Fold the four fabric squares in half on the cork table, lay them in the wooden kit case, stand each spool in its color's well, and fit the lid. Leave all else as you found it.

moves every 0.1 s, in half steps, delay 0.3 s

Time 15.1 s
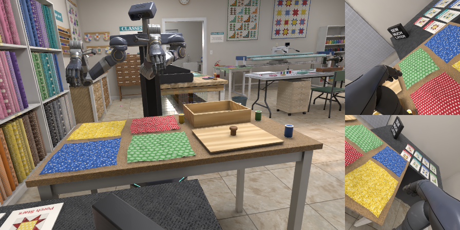C516 R366532540500600500514500401096t515488623i521606624m504606625r487607622l472604602e341533618 L477519515500600500485500599096t515512623i521394624m504394625r487393622l472396602e459522593

L514454473480500501500e535506473
L514450470477502501500e542506469
L513446468475504498500e549508469
L510446468473504496500e557510468
L507448468475506495500e564510467
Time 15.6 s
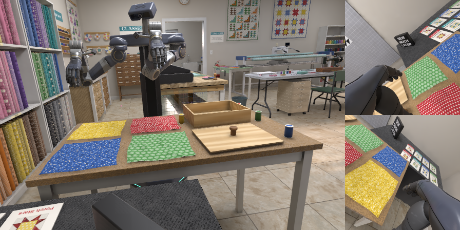C516 R366532540500600500514500401096t515488623i521606624m504606625r487607622l472604602e341532618 L478513509501599489486511598096t515512623i521394624m504394625r487393622l472396602e465523588

L504456471478508495500e572510468
L501466473479510494500e578510471
L496482477482512494500e583512477
L495498478488514495500e587510482
L494514481492516494500e588508486
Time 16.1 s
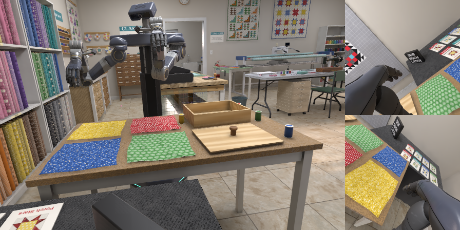C516 R366532540500600500514500401096t515488623i521606624m504606625r487607622l472604602e341533618 L480497498503594465491535593096t515512623i521394624m504394625r487393622l472396602e481525579

L496534485499516493500e590508492
L499554490505514496500e590506498
L505570493510512497500e588506504
L512584498514510498500e584506510
L517594504518508500500e581504515
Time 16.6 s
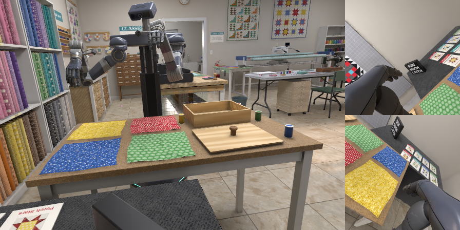C516 R366532540500600500514500401096t515488623i521606624m504606625r487607622l472604602e341533618 L479499491504590456506544590096t515512623i521394624m504394625r487393622l472396602e505528574

L522600510523506502500e576502519
L527602516524504503500e571502521
L529600522525502505500e562502524
L532594525525500508500e555502524
L532586528524498506500e549502524
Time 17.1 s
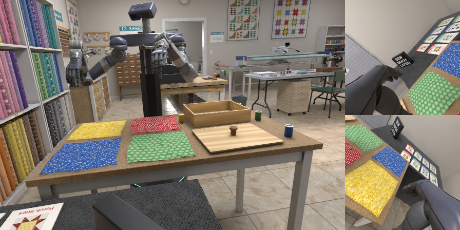C516 R366531540500600500514500401096t515488623i521606624m504606625r487607622l472604602e341532618 L482523491503595470514530594096t515512623i521394624m504394625r487393622l472396602e528529577

L530578529521496506500e541500520
L526564528518496506500e534498518
L522550523515496506500e524500516
L516536518511498504500e516500510
L510522512507498502500e510500505
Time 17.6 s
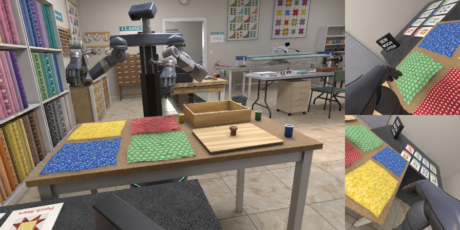C516 R366531540500600500514500401096t515488623i521606624m504606625r487607622l472604602e341533618 L489549499498600491513509599096t515512623i521394624m504394625r487393622l472396602e542530584

L508508506e504498502
hold
hold
L500498503
hold
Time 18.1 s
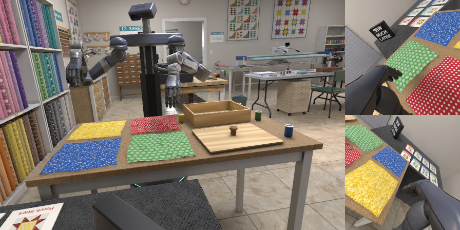C516 R366531540500600500514500401096t515488623i521606624m504606625r487607622l472604602e341533618 L493558503495600500510500599096t515512623i521394624m504394625r487393622l472396602e547530586

hold
L501496504
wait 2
R506500500t500501500i500499500m500499500r500499500 Lt500499500i500501500m500501500r500501500
R522504492500498500500t500504501i500498501l500499500 L501500502t500496501i500502501r500502500l500501501
R541510481t500512503i500493502m500494500r500497500l500498501 Lt500487503i500508502m500506500r500504500l500503502
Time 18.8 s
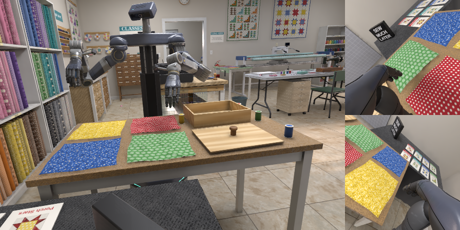C516 R366531540500600500514500401096t515488623i521606624m504606625r487607622l472604602e341533618 L493557503495600500510500599096t515512623i521394624m504394625r487393622l472396602e547530587

R555516475500496500500t500501501i500498501m500497500 L501502502t500498501i500503501m500504500
R560516472t500501500i500498500m500497500r500497500l500499501 Lt500499500i500503500m500503500r500503500
R564518470499496498500t500497499r500498500l500497502 L503504503t500499500r500503500l500502501
R566520470499494498500t500502500i500497500m500496500r500496500l500499501 L503504503t500489502i500505501m500502500r500506500l500504502
R569522467500494500500t500507501i500497501m500498500l500497502e514498454 L501504502t500498500i500503500m500505500
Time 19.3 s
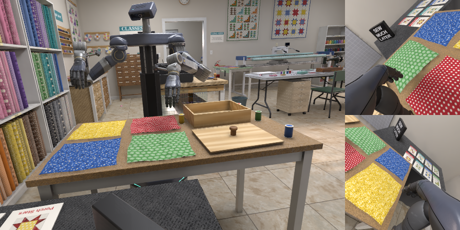C516 R375534535500600501517501401092t515494625i521601626m504602625r488603622l472603603e342533613 L493558503495600500510500599091t515506625i521400626m504398625r488397622l472398604e547530587

R571522466500494500500t500503500i500497500m500497500e515496453 L501504502t500501499i500504500m500505500r500505500
R572522465499494498500t500506501i500497500r500496500l500496502e521500451 L501506502m500505500r500504500l500502501
R574524464500494497500t500516501i500491501m500495500r500494500l500496502e525502450 L501506502t500498499i500503500m500505500r500505500l501505502
R574524464499494498500t500503500i500497500m500495500l501497501 L501506502t500493499i500504500m500505500r500505500l501502501
R574526464499494498500i500500499m500499500r500496500l501496502 L503506500t500490500i500507500m500505500r500505500l500505502
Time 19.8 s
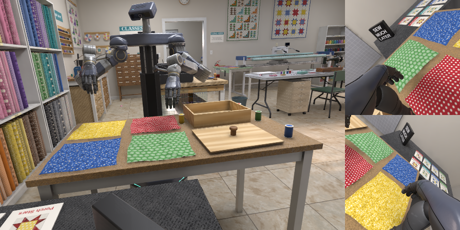C516 R394540525501600501522501402085t515498625i521597626m504599625r488599622l472599605e346533601 L493559503495600500510500599082t515502626i521405626m504403625r488405622l472402606e547531587

R574528466499494498500t500509500i500494500m500496500r500496500l500497501 L503508500t500492500i500503500m500505500r500505500l500507502
R572526465499494498500t500500499i500498499m500495500r500495500l500496501 L501508502t500494500i500506500m500508500r500505500
R569526467499494498500t500499499i500497500r500495500 L501508502t500497500i500504500m500505500r500505500l500506501
R565528469499492498500t500498499i500498500m500495500r500495500l500495501e533496462 L500508500t500494500i500507500m500508500r500505500l500505500
R562528468499492498500t500502500i500495500m500495500r500495500 L500510500t500492500i500509500m500505500r500505500l500504500
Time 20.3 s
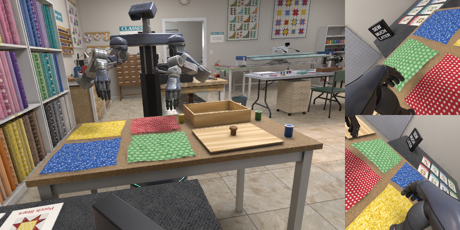C516 R412547516502600501527500404072t515505625i521592626m504594625r488592622l473592608e354534588 L493561502495600500510500599067t515493625i521412626m504410625r488412622l472409609e547532587

R559528471499494498500t500504500i500496500m500495500r500495500l500494500 L498512501t500494500m500505500r500505500l500504500
R556528473499494498500t500504500i500496500m500495500r500495500 L501512502m500505500r500505500l500504500
R550528476500492497500t500507500i500496500m500495500r500495500l500495500 L501510502t500497500i500503500m500505500r500505500l500504500
R544528478500492497500t500504500i500496500m500495500r500495500l500497500 L502512499t500495499i500504499m500501500r500504500l500504500
R539528480499492498500t500504500i500496500m500495500r500495500l500495500 L500514500t501483497i500511498m500503499
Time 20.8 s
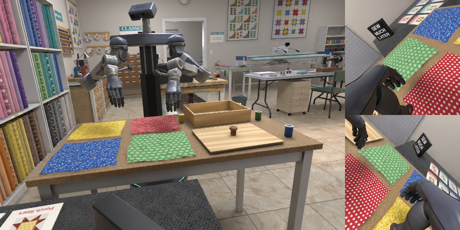C516 R431556505503600501534500406061t515509625i521585626m504585625r488583622l473584609e364534578 L493565502495600500510500599047t515484625i521423626m504421625r488420622l472419609e546533588

R534526484499494498500t500504500i500495500m500495500r500496500 L500514500t500497500i500503500m500502500
R530526485499496498500i500495500m500495500 L500514500t499504500i500497500m500501500
R527526485500496500500t500504500i500496500 L500514500t499508501
R524526488t500508498i500495499m500497499e518498487 L500516500i500497500
R522524489t500502500i500499500m500499500e517498489 L502516499
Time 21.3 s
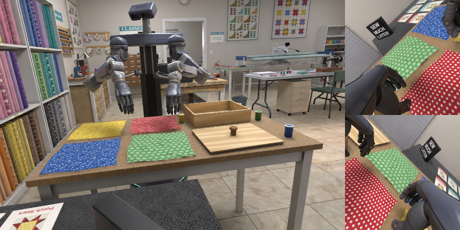C516 R441563500505600502540500408048t515515625i521579626m504578625r488576622l473578609e372535572 L493568501495600500510500599029t516473623i521431625m504426625r488425622l472423609e546534589

R521522490e518502493 L502516499
R519522492i500501500e519504494 L500516500
R516522491e516502494 L500516500
R513522494 L500516500
R513518494 L500516500
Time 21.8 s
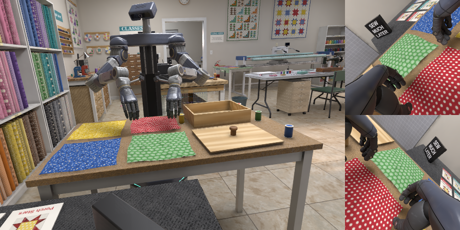C516 R448571496505600503541501409039t515520624i521574626m504574625r488575622l473577609e377535570 L493573501495600500510500599040t515481624i521426625m504425625r488425622l472423609e545536589

R510518497 L500514500
R507516496 L503514500
R507516499 L501514502
R506514500 L500512500
R501514502 L500510500
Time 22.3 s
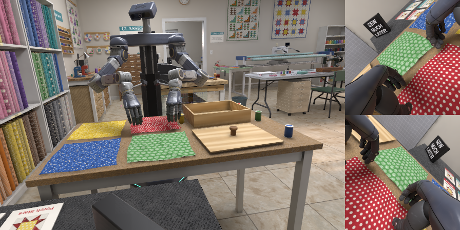C516 R452577493505600503541500409040t515519625i521574625m504574625r488575622l473577609e381536569 L493577500495600500510500599040t515481624i521426625m504425625r488425622l472423609e544538590

R500510500 L500510500
R500506503
R500500503
hold
hold
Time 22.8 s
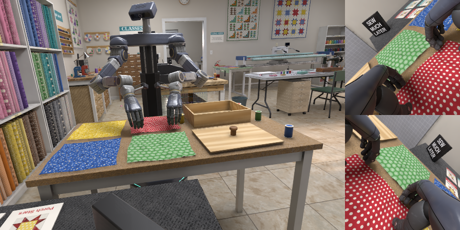C516 R453581493505600502541500409040t515519625i521574625m504574625r488575622l473577609e382538569 L494581499495600500510500599040t515481624i521426625m504425625r488425622l472423609e543539591

hold
hold
hold
R500496503
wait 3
R500504503 L500504503
R500508503 L501508502
R500512503 L501512502
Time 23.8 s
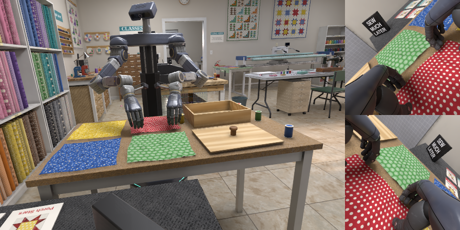C516 R453581493505600502541500409040t515519625i521574625m504574625r488575622l473577609e382538569 L494581499495600500510500599040t515481624i521426625m504425625r488425622l472423609e543539591

R500514500 L498512501
R500516500 L498514501e500496497
R500514503 L500514503e500496497
R500512503 L501510502e497500500
R500508500 L501508502e496502498
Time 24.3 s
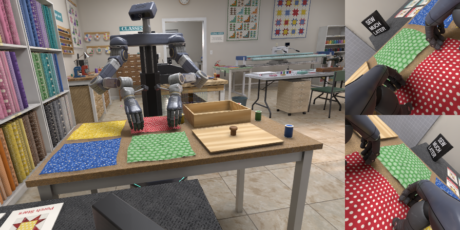C516 R453584493505600502541500409040t515519625i521574625m504574625r488575622l473577609e382539570 L494584499495600500510500599040t515481624i521426625m504425625r488425622l472423609e542540591

R501504502 Le496502498
L500502503
Rm500501500
hold
hold
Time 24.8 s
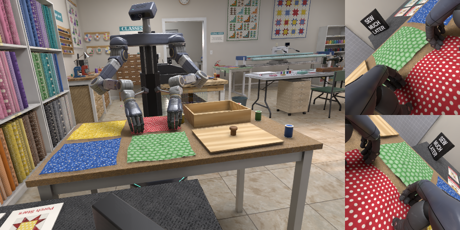C516 R453587493505600502541500409040t515519625i521574625m504574625r488575622l473577609e383540570 L494587499495600500510500599040t515481624i521426625m504425625r488425622l472423609e542540591

R498502501
R498504501 L498502501
hold
R500504503
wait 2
R498504504t500505499i500498500m499500500r500494500l500494500 L500500503t501495499i500501500r500505500l500505500
